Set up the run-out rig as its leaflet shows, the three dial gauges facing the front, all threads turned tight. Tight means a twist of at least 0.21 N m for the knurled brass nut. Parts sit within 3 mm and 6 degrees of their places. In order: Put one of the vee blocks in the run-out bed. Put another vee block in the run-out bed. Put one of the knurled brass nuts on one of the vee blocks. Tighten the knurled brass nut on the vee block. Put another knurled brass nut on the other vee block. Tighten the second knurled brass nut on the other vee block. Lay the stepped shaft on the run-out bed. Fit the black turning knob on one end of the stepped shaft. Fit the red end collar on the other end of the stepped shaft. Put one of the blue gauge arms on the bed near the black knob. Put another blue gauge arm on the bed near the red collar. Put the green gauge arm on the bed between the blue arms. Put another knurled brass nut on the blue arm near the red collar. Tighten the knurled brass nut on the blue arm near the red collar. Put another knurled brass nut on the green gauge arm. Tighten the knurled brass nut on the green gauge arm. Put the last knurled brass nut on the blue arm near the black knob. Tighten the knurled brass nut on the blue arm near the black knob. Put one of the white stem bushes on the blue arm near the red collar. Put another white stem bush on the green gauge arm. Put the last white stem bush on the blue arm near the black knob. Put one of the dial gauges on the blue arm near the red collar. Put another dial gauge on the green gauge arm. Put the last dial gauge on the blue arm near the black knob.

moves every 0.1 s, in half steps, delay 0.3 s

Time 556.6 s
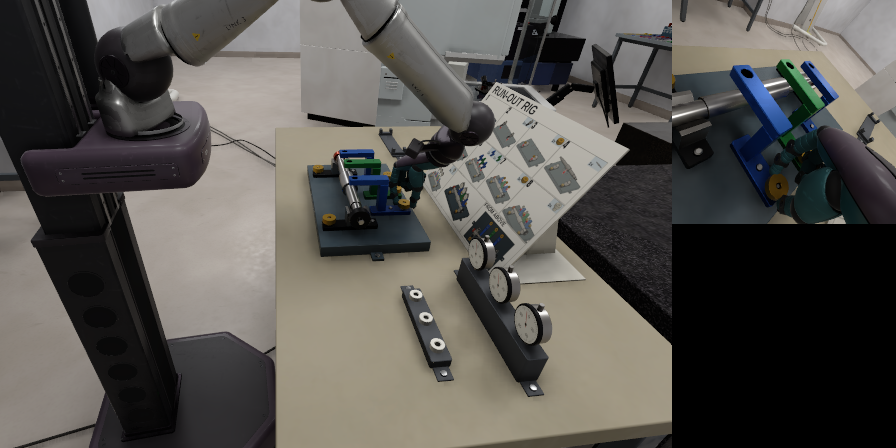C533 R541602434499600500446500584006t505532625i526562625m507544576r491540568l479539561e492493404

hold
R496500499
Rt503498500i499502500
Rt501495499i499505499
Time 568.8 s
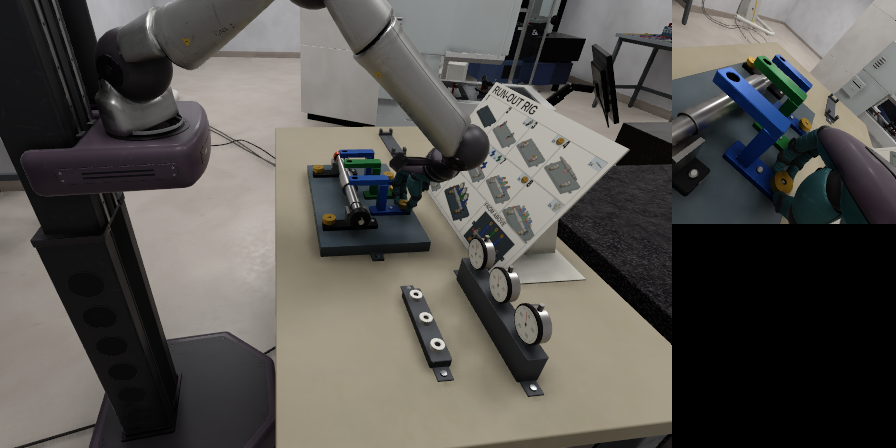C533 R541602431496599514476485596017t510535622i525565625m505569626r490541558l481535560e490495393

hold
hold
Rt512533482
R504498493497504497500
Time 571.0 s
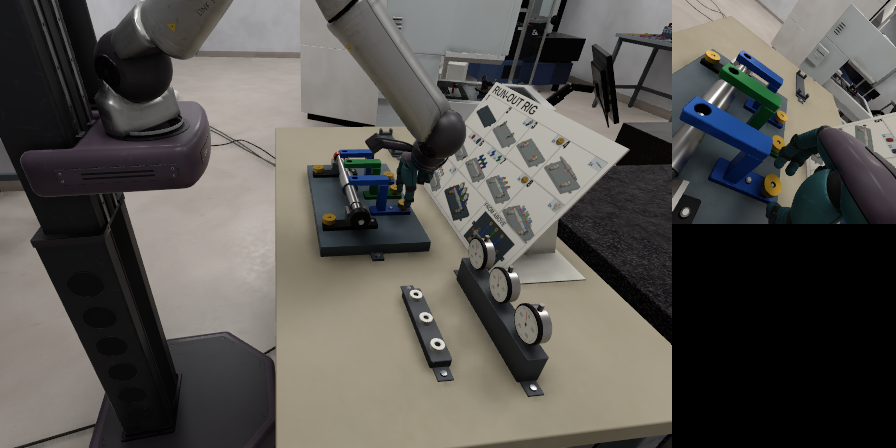C533 R541596430501599514505486599037t514521624i524572625m506573626r490540562l479537560e482484390

R496490501r500500502l500501499e507500504
R496476501r500500502e507486504
R499458501r500500502e506470503
R499442501e503458500
R499438501e503454500
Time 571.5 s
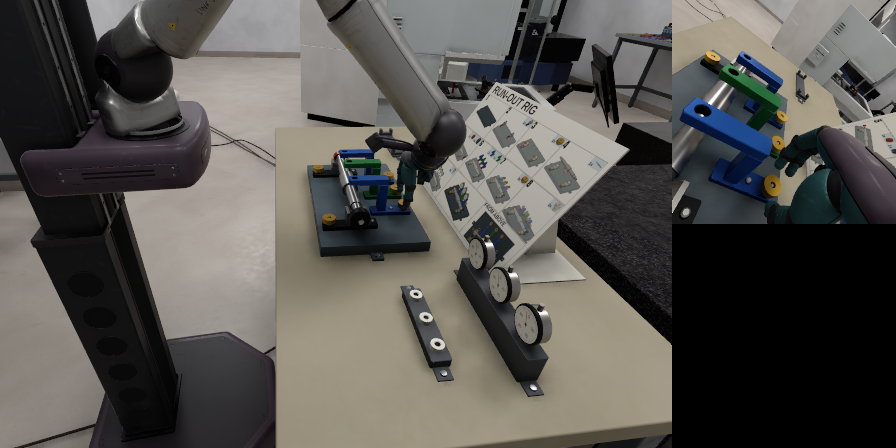C533 R540595430500599514505486599035t515522624i524572625m506573626r490540564l479539560e482483390

R497442503e506456500
R496450501e507460499
R497452503e510462499
R496448501e507460499
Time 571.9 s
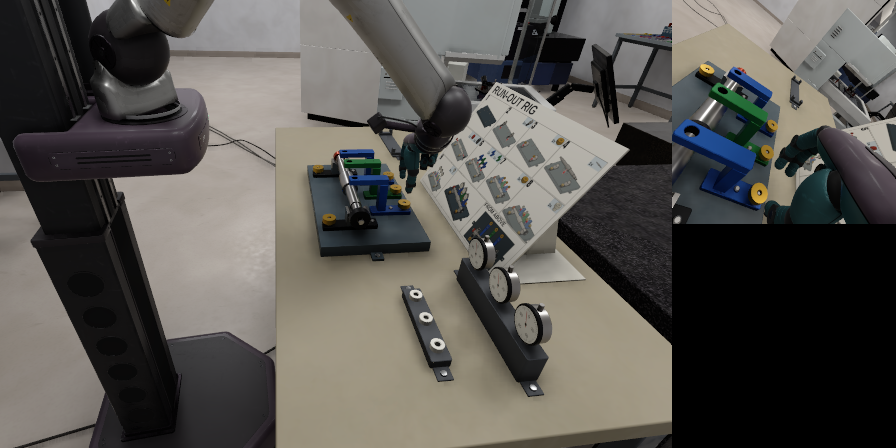C533 R541585430501599514504486599035t515522624i524572625m506573626r491540566l479539560e481473391

R499450501e508460497
R496448501e508460497
R499454501e511462497
R497464503e513470499
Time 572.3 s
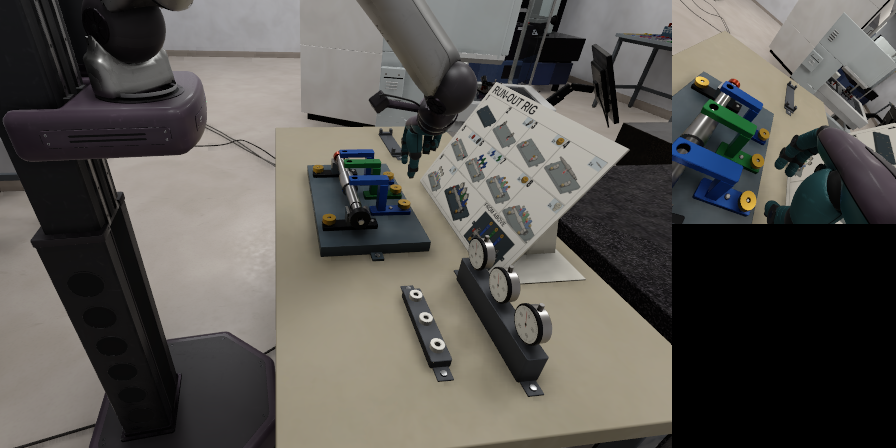C533 R541577430500599514504486599035t515522624i524572625m506573626r491540566l479539560e481467391

hold
R496494501
hold
hold
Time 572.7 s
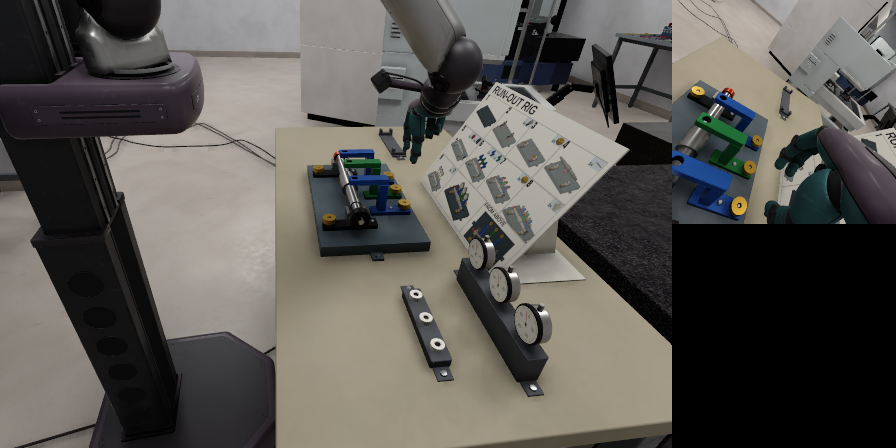C533 R541570430501599514504486599035t515522624i524572625m506573626r491540566l479539560e482458391

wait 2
Rt500499500m500499500
Rt500494502i499506502m500494497
Rt499483502i496518502m499479483
Rt500473500i496526500m499474466
Rt500473498i494526497m501480458
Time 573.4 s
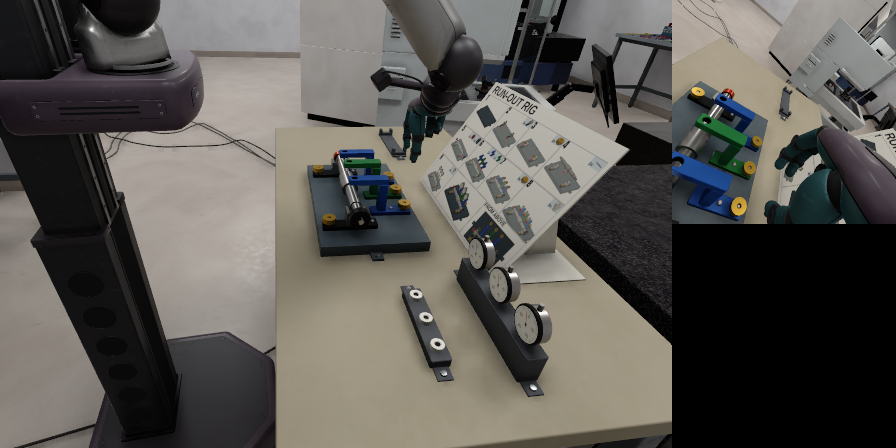C533 R540570430500599514504486599035t515522624i524572625m506572626r491540566l479539560e482457391

Rt501481497i495516496m501491470
Ri496507498m501499485
Ri498502499m500500493
hold
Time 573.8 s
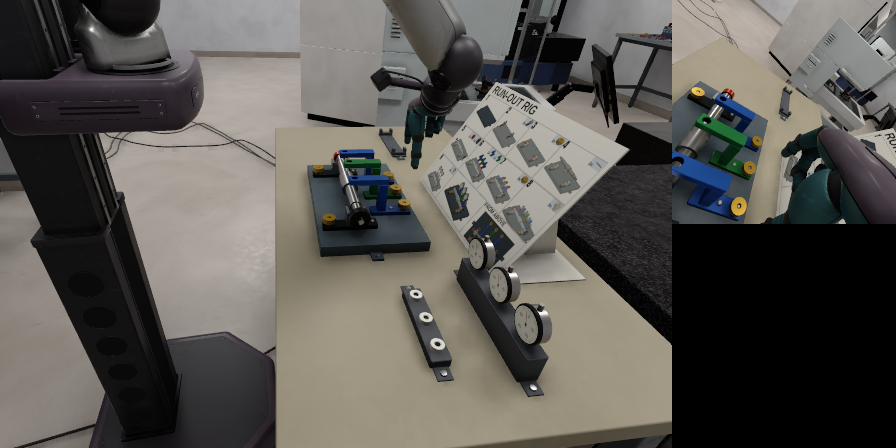C533 R540570430500599514504486599060t515497625i519598626m505545592r491540566l479539560e482457391

hold
hold
hold
R497480494499506499500t500503501i500494502
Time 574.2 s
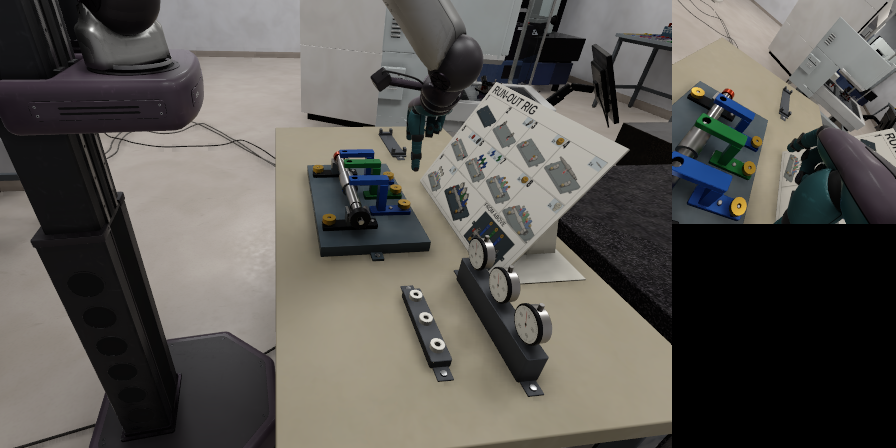C533 R540570430500599514504486599072t515488623i515605624m506544575r491540566l479539560e482457391

R496466484497512497500t500512501i500482497
R495474463496524496500i500483497
R490502448493534496500t500512500i500487492
R490528436493542496500t500509496i501488485
R492536432492544494500t500511489i501489487
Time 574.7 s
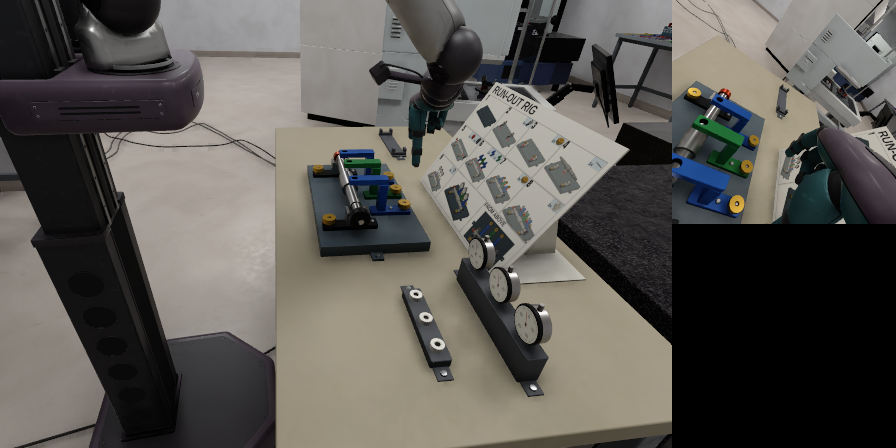C533 R540566428502599513510487599054t516498625i515589623m506544575r491540566l479539560e479453390

R492538432493544493500t500512483i501490491
R492538432493544493500t501510486i501491498
R490538433493544493500t501511492i501495500
R490538433492544494500t501511497i500495500
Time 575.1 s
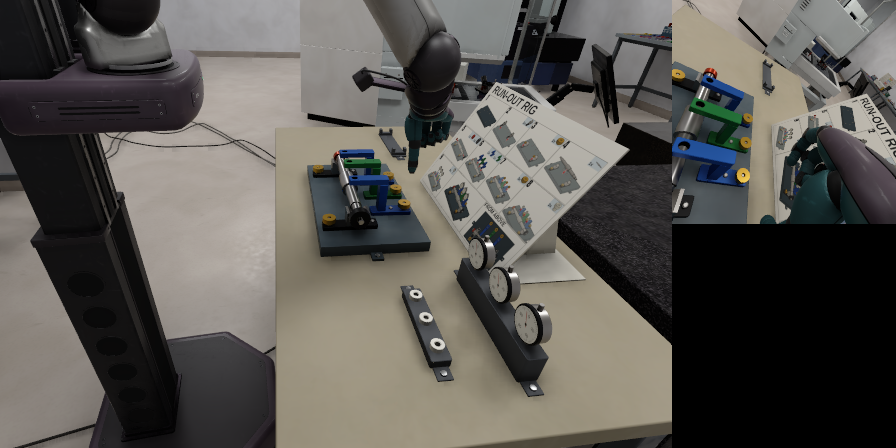C533 R540571416508599508534490594033t516512615i517575608m506544575r491540566l479539560e474452384

R490538433490544493500t499502499i500496499m500500499
R492540432492546494500t500507498i502489496m500500497r500500498l500500498e479532439
R493540433490546496500t501500500i500499500m501500500r499500500l501500500e475544429
R493540433492544497500t501502500m500500501l500500501e464556415
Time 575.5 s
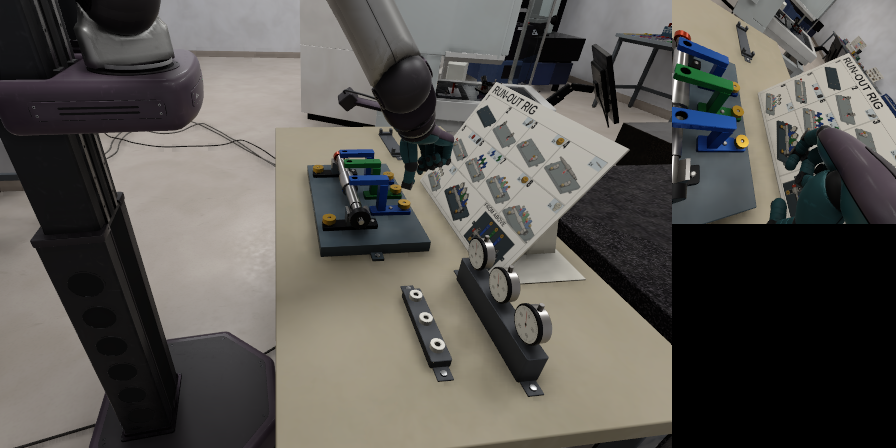C533 R539578404512599501557492582018t517523606i517568608m506544574r491540566l479539560e470454374

R492540435490544499500t501501501i499505502l500500501e444584387
R490540433490544499500r500500501e424618370
R492538435490544499500t500501500
R493538433490544499500
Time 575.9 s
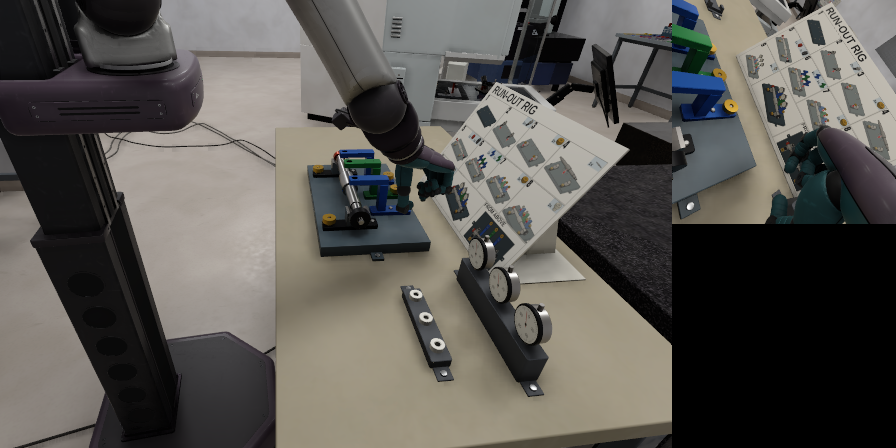C533 R539584394513599493574495567015t517525606i517566607m506544574r490540565l479539560e465459365

R493536433489546500500
R496536434487546499500e455610455
R496538434487546499500e466596469
R495540435490542499500e477586480
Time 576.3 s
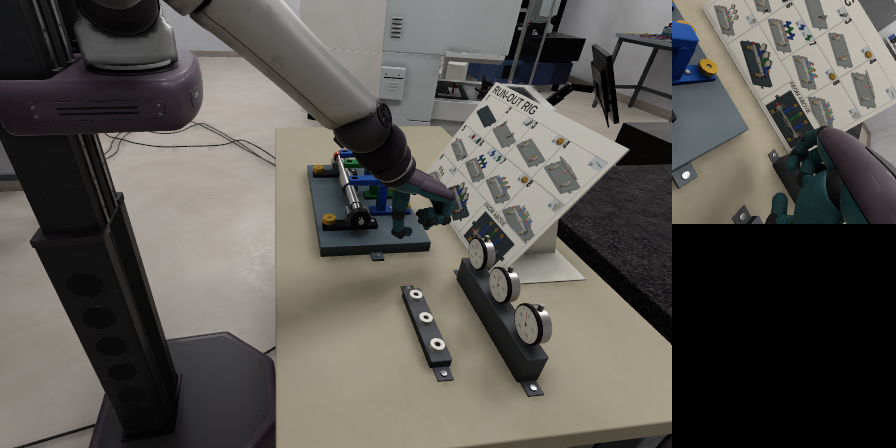C533 R538591380510598484590498543014t517526606i517567608m506544574r490540566l478539560e447485340

R495546446492534500500
R496548462493526499500
R497536483
R497520494
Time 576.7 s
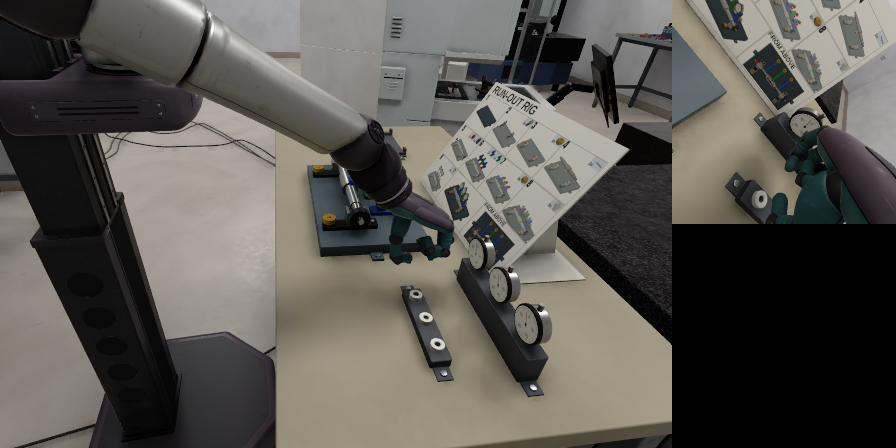C533 R537597370505597477598500522014t517526606i517567608m506544574r490540566l478539560e442497336

hold
hold
hold
R497520500
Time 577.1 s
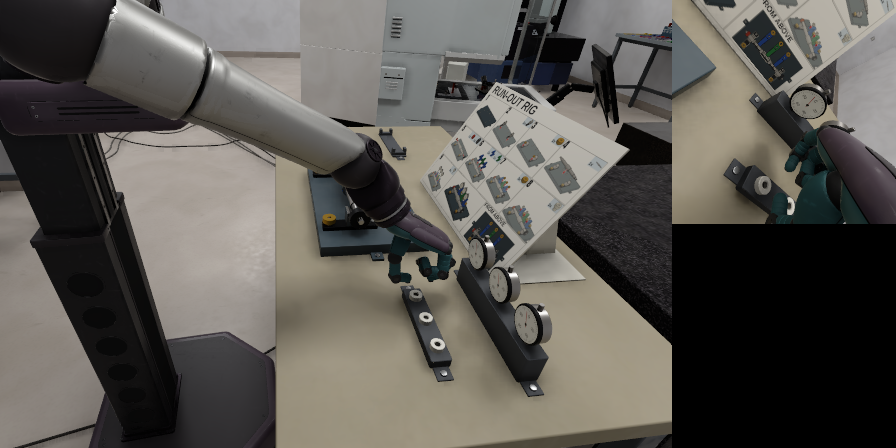C533 R537603366504596474599500513014t517526606i517567608m506544574r490540566l478539560e442506335

R497540500e510538504
R497550500e511548506
R497544500e507542504
R496528501500500500500e511526506
Re510512504
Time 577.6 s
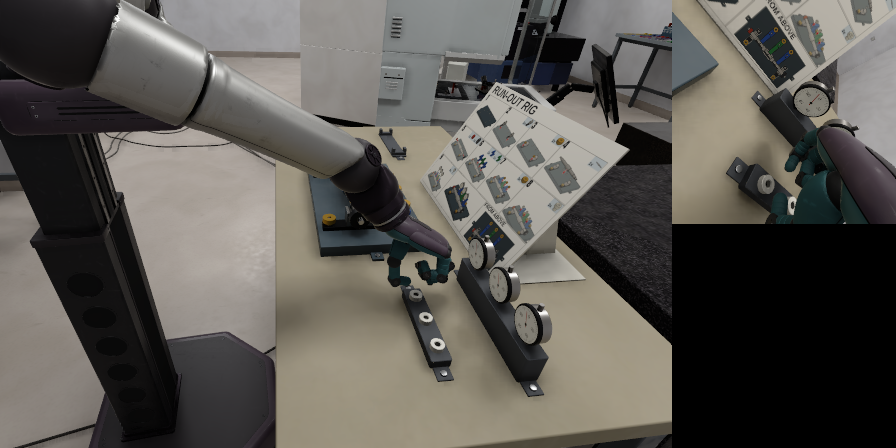C533 R537605366504596474599500513014t517526606i517567608m506544574r490540566l478539560e442508335

R497504503
hold
hold
Rt500505500i500495500
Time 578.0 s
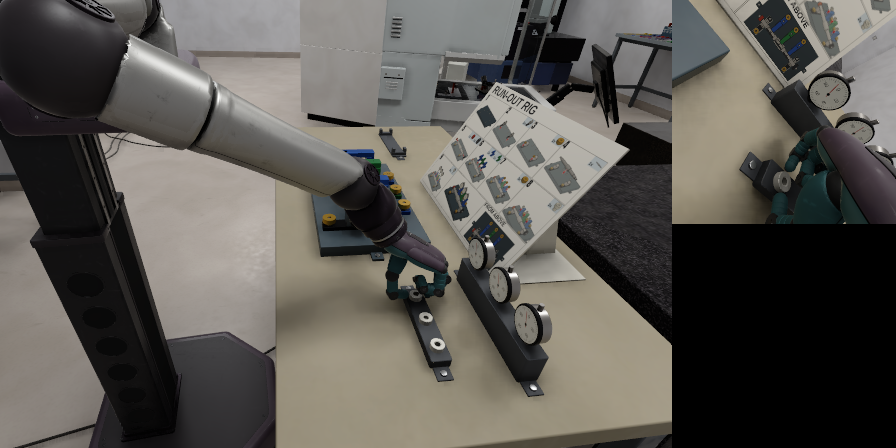C533 R537611365503596474599500513014t517526606i517567608m506544574r490540566l478539560e442513336

hold
hold
Rt500501500i501495500
Rt500500499i500498499
Rt500503498i501495498m500500497r500500497l501500498
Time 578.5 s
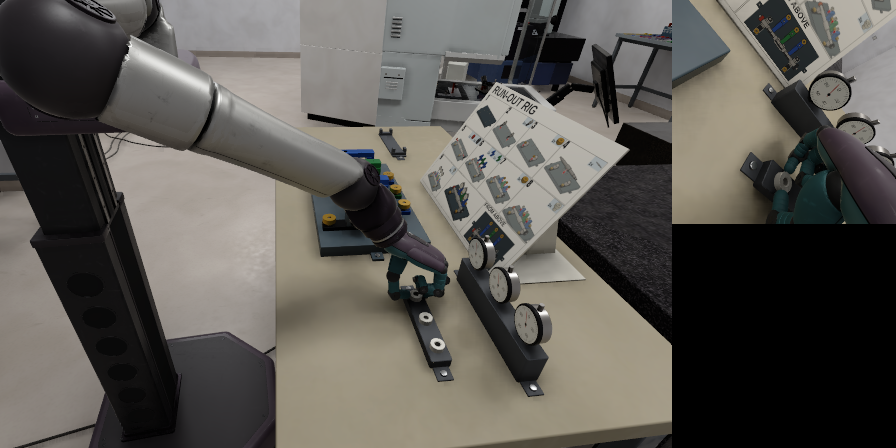C533 R537611366504597474599500513009t517530607i518564608m506544574r490540566l478539560e442513336

Rt501506497i501494497
Ri501494497m500500497r500500497l501500497
Rt501507497i501492497m500500497r500500497l501500497
Rm500500497
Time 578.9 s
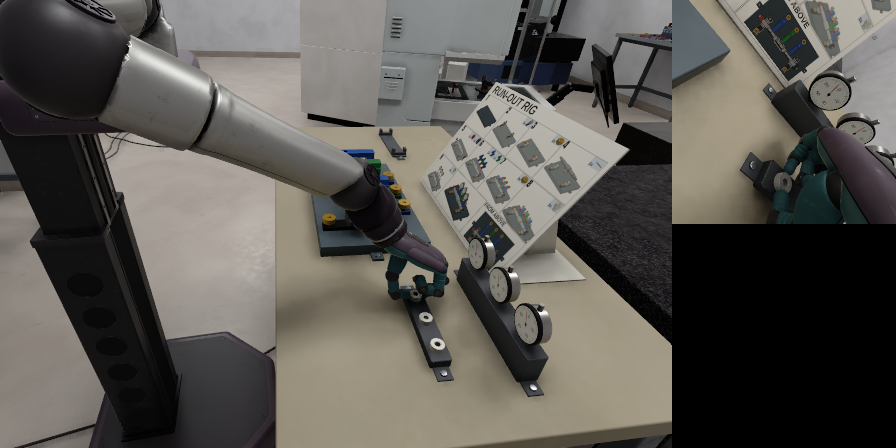C533 R537611366503597474599500513008t517530606i518562607m506544572r490540564l479539558e442513336

Rm500500497r500500497l500500498
Rm500500497r500500497l500500498
hold
Rm500500497r500501497l500501498
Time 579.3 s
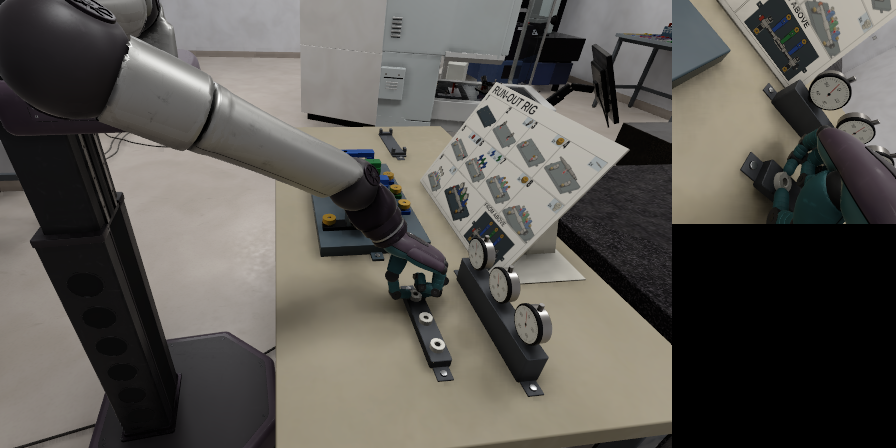C533 R537611365504597474599500513007t518531606i518562608m506544568r490540561l479539555e442513336

Rl501499500
hold
hold
hold
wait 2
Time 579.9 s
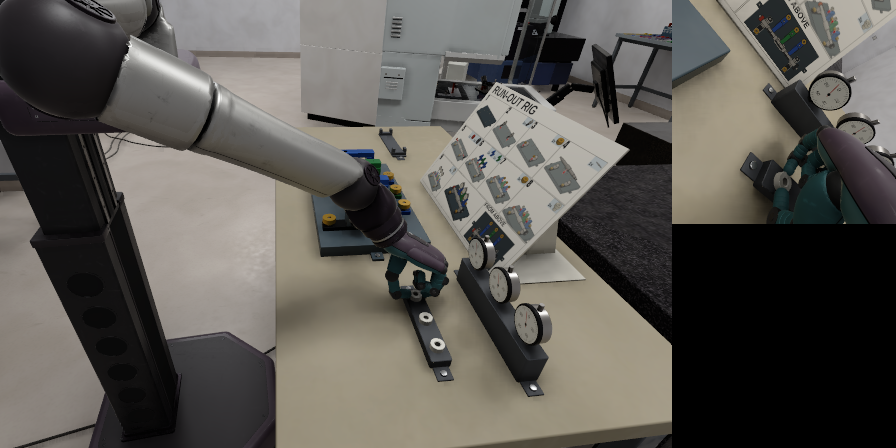C533 R537611365504597474599500513007t518531606i518562608m506544565r490541558l479538554e442513336

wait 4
R497486503
R497468503
R496440510499498501500e508448500
R491418520500496503500
R489400537500490506500e514404509
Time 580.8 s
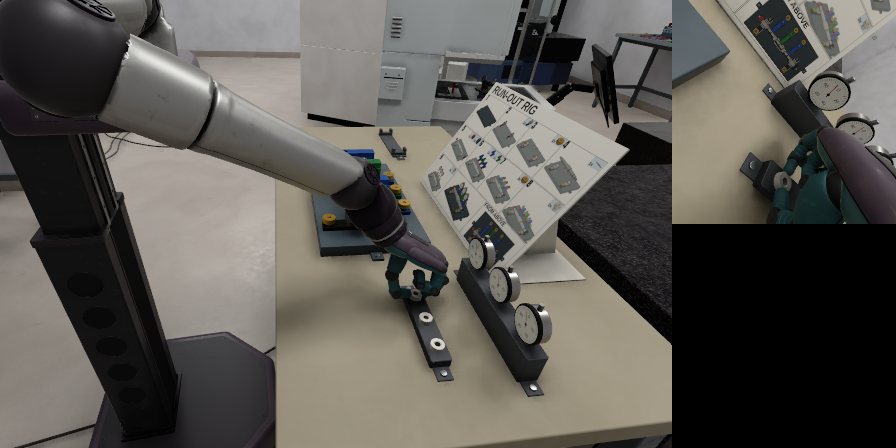C533 R537610366503597474599500513007t518531606i518562608m506544565r490541558l479538554e442513336

R484388549499486507500e514388514
R483382559499484507500e514376523
R478384564497484508500e513376530
R474398579499484510500e518392535
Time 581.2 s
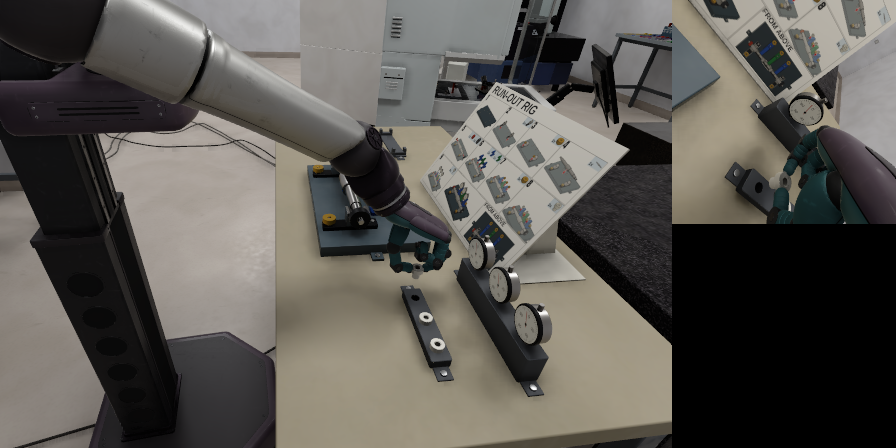C533 R536597369503597474599502516007t518531606i518562608m506544565r490541558l479538554e442502335

R470418595499482510500e525416537
R466450616499482510500e539448534
R463474624497482508500e551476531
R460494630497484508500e565494534
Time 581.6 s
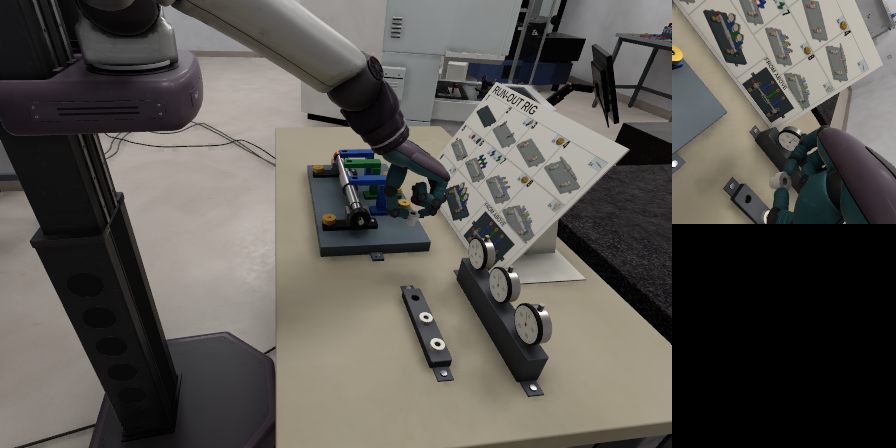C533 R532576382500596473596507527007t518531606i518562608m506544565r490541558l479538554e444478341

R460498630497484508500e571504534
R460500630497484508500e576506540
R460500633497484508500e580510544
R460502633497484508500e586510556
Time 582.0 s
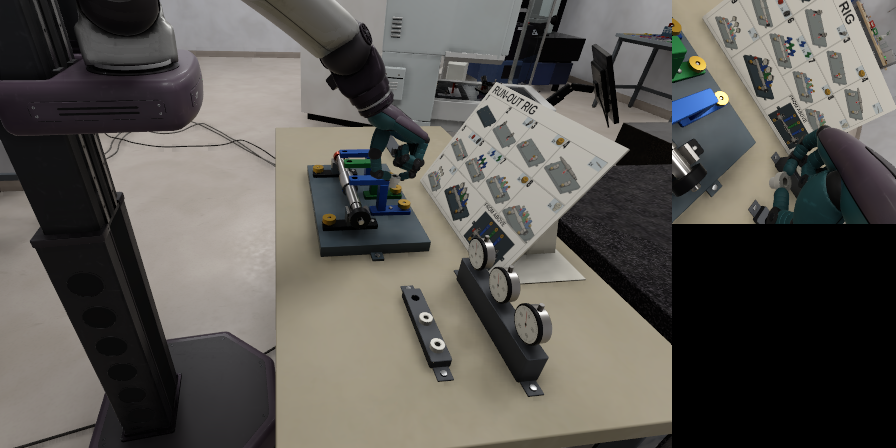C533 R527573401499596471593512535007t518531606i518562608m506544565r490541558l479538554e450475345

R460500633496484507500e586510561
R460500633496484507500e587512571
R460500633496484507500e586514578
R460500633496484507500e583514587
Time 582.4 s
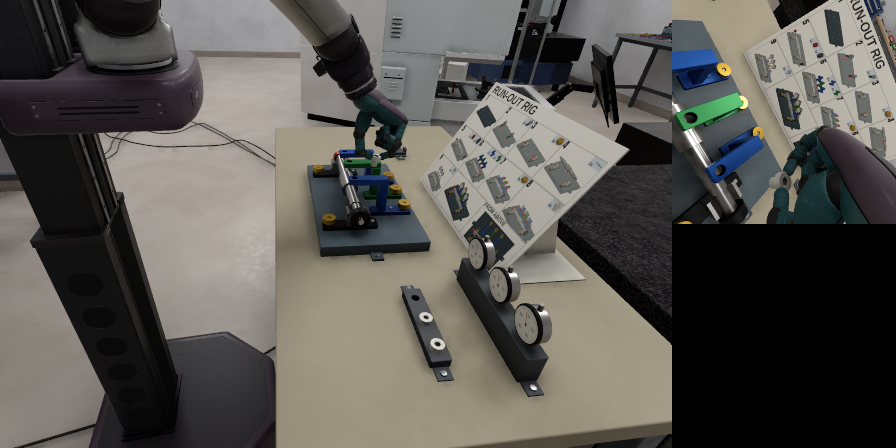C533 R521573423497595469588517544007t518531606i518562608m506544565r490541558l479538554e464475353

R458502631496484507500e580518595
R460510627496484507500e574522598
R463522619497484506500e567530594
R473544586497486506500e553544574
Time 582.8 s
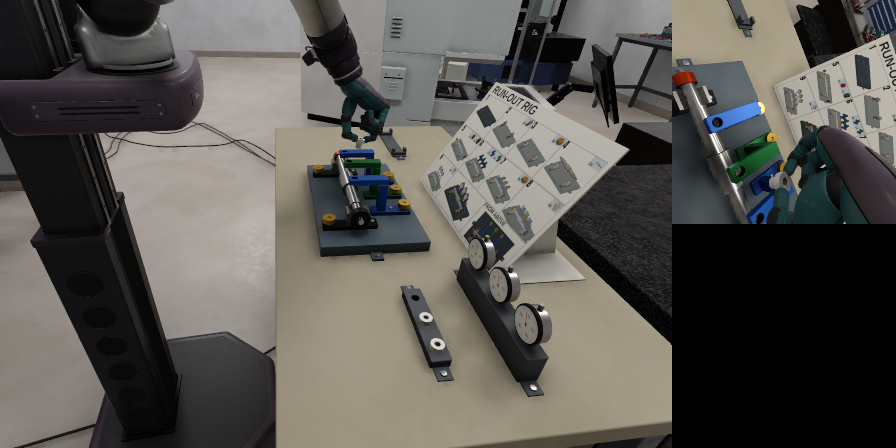C533 R514573445496594467583522551007t518531606i518562608m506544565r490541558l479538554e479477366

R483558551
R491548520
R494526506
hold
